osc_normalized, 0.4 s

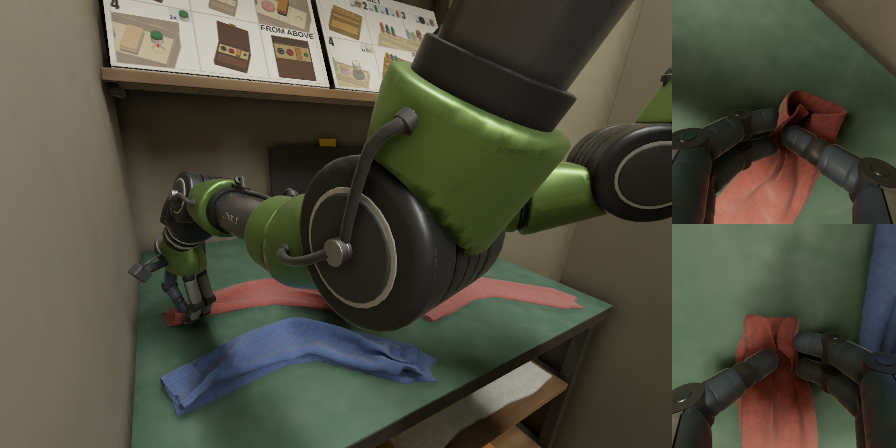R 522 94 16, 2 -2 -100, -71 71 -2, 11, tips 0 -13 141, 12 15 144, -12 15 144. L 622 368 16, 2 1 -100, 87 50 3, 2, tips 0 8 139, 12 -11 142, -12 -11 142. Base. Camera 76 388 355, 82 -48 -31, -49 -87 4

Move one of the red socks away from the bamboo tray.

[-0.002, 0.002, 0.003, 0.000, 0.000, 0.000, 0.92, 0.000, 0.057, -0.020, 0.000, -0.052, -0.015, 0.000, -0.049, -0.014, -0.002, -0.003, 0.000, 0.000, 0.000, 0.000, 0.73, 0.000, 0.036, 0.025, 0.000, -0.017, 0.017, 0.000, -0.021, 0.017, 0.000, 0.000, 0.000]
